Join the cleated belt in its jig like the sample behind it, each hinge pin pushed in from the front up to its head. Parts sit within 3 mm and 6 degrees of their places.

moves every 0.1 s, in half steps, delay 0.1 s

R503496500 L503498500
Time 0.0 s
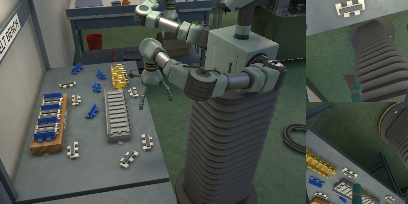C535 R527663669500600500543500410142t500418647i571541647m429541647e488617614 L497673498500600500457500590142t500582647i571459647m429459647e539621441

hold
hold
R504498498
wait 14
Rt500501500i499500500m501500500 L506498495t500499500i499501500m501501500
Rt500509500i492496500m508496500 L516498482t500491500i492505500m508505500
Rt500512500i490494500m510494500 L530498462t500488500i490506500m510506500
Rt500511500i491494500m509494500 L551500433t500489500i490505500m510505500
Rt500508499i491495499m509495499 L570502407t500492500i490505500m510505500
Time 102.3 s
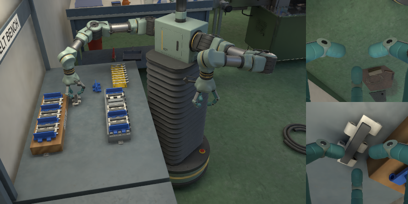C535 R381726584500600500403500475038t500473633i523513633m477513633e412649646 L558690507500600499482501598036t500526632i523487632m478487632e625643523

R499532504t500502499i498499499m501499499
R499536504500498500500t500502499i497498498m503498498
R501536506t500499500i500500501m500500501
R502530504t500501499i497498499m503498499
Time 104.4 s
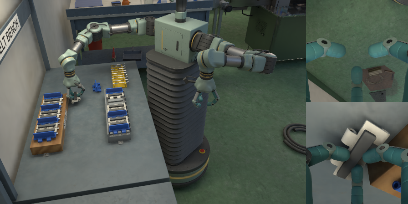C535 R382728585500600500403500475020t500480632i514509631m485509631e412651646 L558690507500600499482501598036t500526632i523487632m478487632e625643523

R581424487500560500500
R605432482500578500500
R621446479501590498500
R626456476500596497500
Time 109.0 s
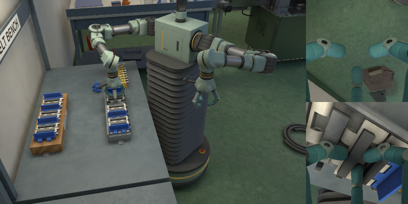C535 R444724572500600500484500599025t500477632i516509631m483510632e416650635 L558690507500600500482501598036t500526632i523487632m478487632e625643523

Ri503502501
hold
Rt500501500i503502501
R499494504i503503501
R499484504
R499470504
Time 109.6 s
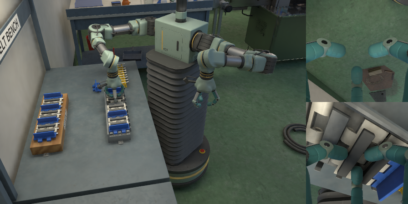C535 R444724572500600500484500599028t500477632i519510631m482511632e416650635 L558690507500600500482501598036t500526632i523487632m478487632e625643523

R500454503i501501501
R493440513498510499500i500500501m499501501
R482428529500524500500
R463436555500546500500
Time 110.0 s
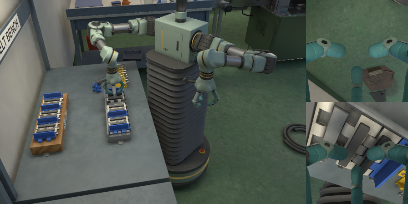C535 R444716573501600500487500599029t500477632i520512632m481511632e416646637 L558690507500600500482500598036t500526632i523487632m478487632e625643523

R444462580500568500500
R430492600500584500500m499500500
R424514608500592500500
R422526611500594500500
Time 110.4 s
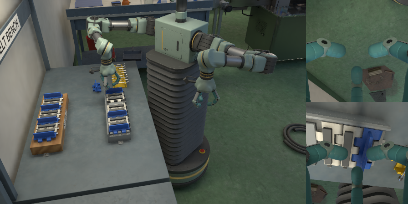C535 R432711588501600499532500595030t500477632i520512633m480511632e410644655 L558690508500600499482501598036t500526632i523487632m478487632e625643523

R423530610502596501500
R423532610502596501500
R424532608502596501500
R429532601500588500500
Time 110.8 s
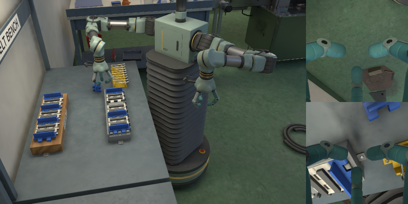C535 R421716604500600500573500569030t500477632i520512633m480511632e407648670 L558690507500600499482501598036t500526632i523487632m478487632e625643523

R437530590500578500500
R450528572500562500500
R465526551502544501500
R479520529500526503500
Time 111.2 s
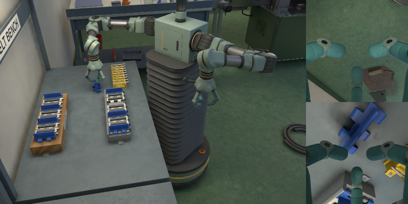C535 R410722619500600500596500529030t500477632i520512633m480511632e408654689 L557690508500600499482501598036t500526632i523487632m478487632e625643523

R492512514
R498504506500504500500
hold
hold
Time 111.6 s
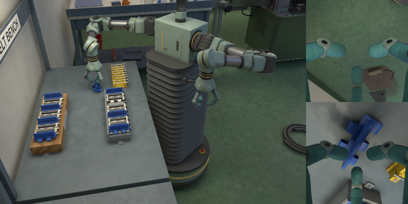C535 R408724620500600500597500524030t500477632i520512633m480511632e408655690 L558690507500600499482501598036t500526632i523487632m478487632e625643523

hold
hold
hold
R503498500
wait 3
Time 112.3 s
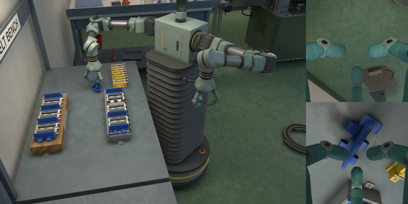C535 R409724620500600500597500524030t500477632i520512633m480511632e408655690 L557690508500600499482501598036t500526632i523487632m478487632e625643523

R500508503t500504500i497497500m503498500
R500518503t500505500i496497500m504498500
R500530503t500501500i499499500m501500500
R502534501t500502499i497498498m503498498
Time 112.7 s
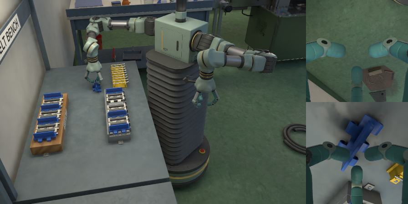C535 R409726620500600500597500524023t500481632i517510633m483510632e408656690 L558690508500600499482501598036t500526632i523487632m478487632e625643523

R502532501t500501500i499499500m502499500
R502526501t500501499i497498499m503499499
R503518502t500501499i497498499m503499499
Rt500501500i499500500m501500500
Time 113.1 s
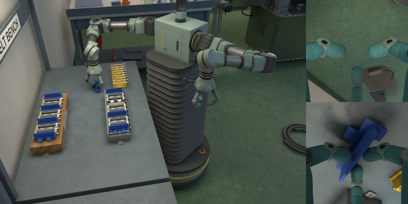C535 R409732620500600500597500524019t500482632i515508632m485509631e408659690 L557690508500600499482501598036t500526632i523487632m478487632e625643523

Rt500502500i498499499m502498499
R500498503t500500501i502501501m499500501
hold
hold
Rt500505501i496498501m503498501
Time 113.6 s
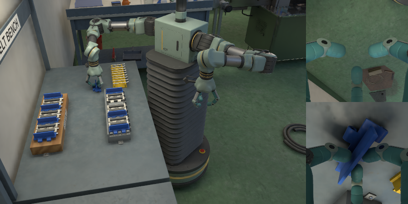C535 R409732620500600500597500524019t500482632i515508632m485508632e408659690 L558690508500600499482501598036t500526632i523487632m478487632e625643523

Ri496498501
Rt500505500i496498500m504498500
Rt500505500i495497500m504498500
Rt500500499i495497500m501500500
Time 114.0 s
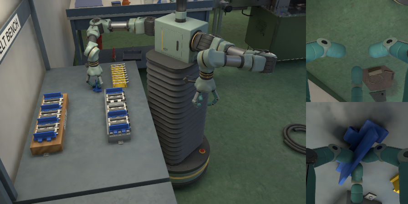C535 R409732620500600500597500524012t500487633i512507633m488507633e408659690 L558690508500600499482501598036t500526632i523487632m478487632e625643523

Rm499500500
R502498501t500502498i498498498m502498498
Rt500506497i497497496m505496497
Rt500508496i495496494m507495495
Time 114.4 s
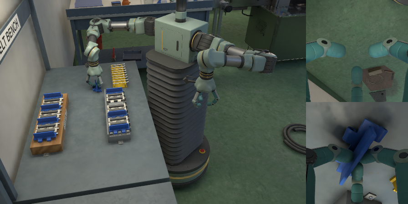C535 R409732620500600500597500524008t500487633i508506633m489507632e408659690 L558690508500600499482501598036t500526632i523487632m478487632e625643523

hold
R502492501
R502482501i497495496m503495497
R502466501i497494497
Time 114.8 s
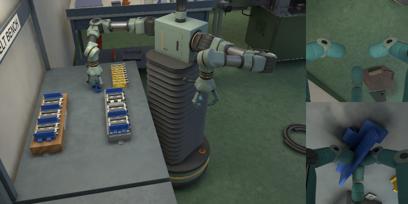C535 R409732620500600500597500524005t500488632i507506631m492506631e408658690 L557690508500600499482501598036t500526632i523487632m478487632e625643523

R500452503
R503432500500498500500
R507414493500494500500
R518402476500480500500
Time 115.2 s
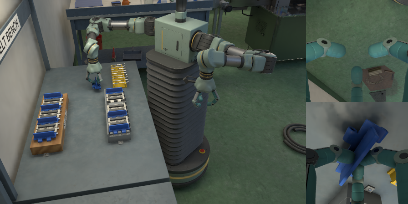C535 R409724620500600500597500524005t500488632i507506632m492506631e408654690 L557690508500600499482501598036t500526632i523487632m478487632e625643523

R532402452500462500500
R551418423500442500500e494446419
R567444398500424500500i498493496m502494497e497452389
R577468383500412500500
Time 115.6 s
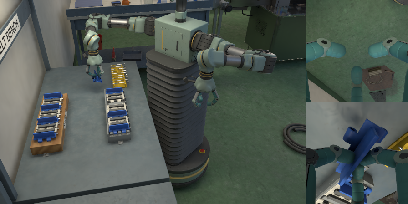C535 R413710613500600499591500541005t500488632i507506632m492506631e408648684 L557690508500600499482501598036t500526632i523487632m478487632e625643523

R582482374500406500500
R585488374500404500500
R585492374500402500500
R583496375500402500500
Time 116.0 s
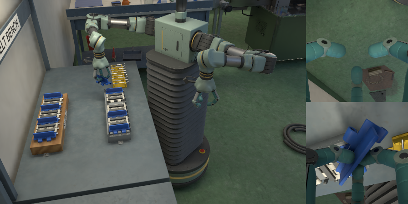C535 R426706593500600500558500581005t500488633i507506632m492506631e409642661 L557690507500600499482501598036t500526632i523487632m478487632e625643523

R582498377497404500500i499493497m501494498
R575510386497414500500
R562528404497426500500
R545542434500446500500
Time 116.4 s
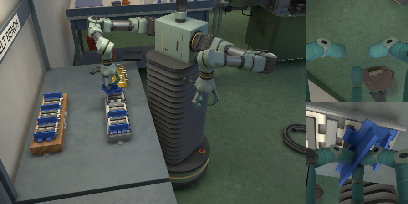C535 R440706572500600500507500600005t500488633i507506632m492506631e416639638 L558690507500600499482501598036t500526632i523487632m478487632e625643523

R526548464498468499500
R511538485
hold
hold
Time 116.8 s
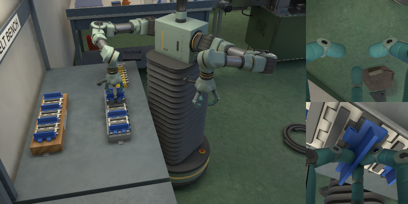C535 R446714562500600500482500598005t500488633i507506632m492506632e421644628 L558690507500600500482501598036t500526632i523487632m478487632e625643523

R500500503
hold
hold
hold
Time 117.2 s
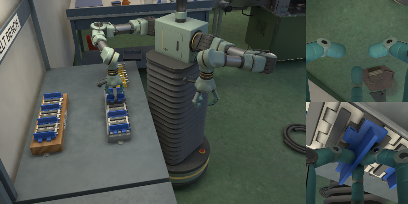C535 R446715562500600499482501598005t500488633i507506632m492506632e421644628 L558690507500600499482501598036t500526632i523487632m478487632e625643523

hold
R499496504
R498496506
hold
hold
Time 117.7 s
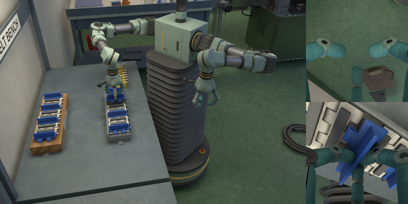C535 R446715562500600499482501598005t500488633i507506632m492506632e421644628 L558690507500600499482501598036t500526632i523487632m478487632e625643523

hold
R500506503504500501500
R500512500509500501500
R500520500
R500520500
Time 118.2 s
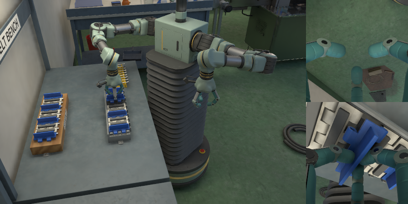C535 R446716563500600501482499598005t500488633i507506632m492506632e421645627 L558690507500600499482501598036t500526632i523487632m478487632e625643523

R500522503503500500500
R500520503
R499518504
R500516503
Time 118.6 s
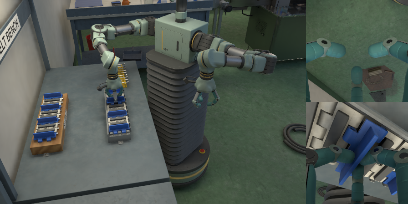C535 R446720562500600504482496598005t500488633i507506632m492506632e422647625 L558690507500600500482500598036t500526632i523487632m478487632e625643523

R500510503
hold
Rt500507495
hold
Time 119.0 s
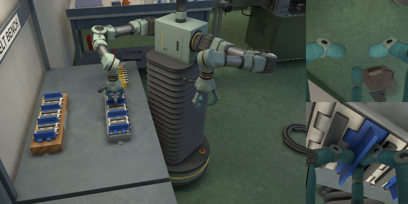C535 R446722562500600504482496598005t500488633i507506632m492506632e422648625 L558690507500600499482501598036t500526632i523487632m478487632e625643523

hold
Rt500504498i500497499m500497499
Rt500500501i499500500m501500500
Rt500498500i501501500m499501500
Rt500497500i503501500m497501500
Rt500496500i504502500m496502500
Rt500492500i509504500m492504500
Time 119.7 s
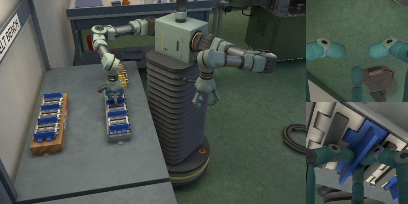C535 R446722562500600504482496598009t500485633i509507632m491507632e422648625 L558690507500600499482501598036t500526632i523487632m478487632e625643523

Rt500490500i512506501m489505501
hold
hold
Ri503501500m497501500
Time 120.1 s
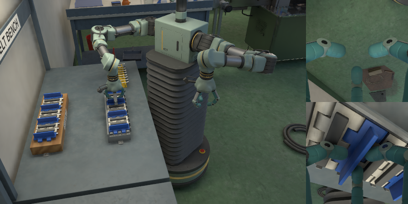C535 R446722562500600504482496598031t500475633i520512633m480512633e422648625 L558690507500600500482501598036t500526632i523487632m478487632e625643523

hold
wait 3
R500492503
R500482503
R498466506500504500500
